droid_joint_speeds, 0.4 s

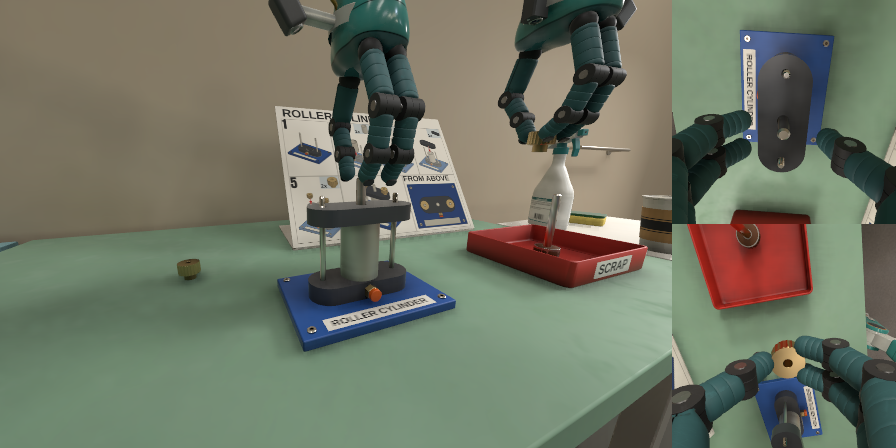R joints 113 73 -64 100 105 -103 -139, 496 -226 185, 1 1 -100, -97 -26 -1, 15, tips 0 -16 145, 12 16 146, -12 16 146. L joints 138 41 -94 97 -62 79 103, 443 -17 142, -1 1 -100, 91 41 0, 47, tips 0 33 145, 12 -31 146, -12 -32 147. Torso joints 409. Base. Head 1 13. Camera 193 2 140, 97 2 -22, 2 -100 0

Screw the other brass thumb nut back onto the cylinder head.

[0.13, -0.37, -0.03, 0.06, 0.02, 0.01, -0.12, 1.00, 0.000, 0.000, 0.000, 0.000, 0.000, 0.000, 0.000, 0.000, 0.000, -0.05, 0.40, -0.01, 0.19, -0.04, 0.07, -0.20, 0.70, 0.000, -0.007, 0.000, 0.000, 0.004, 0.000, 0.000, 0.006, 0.000, 0.001, 0.000, 0.000, 0.000, 0.00, 0.00]
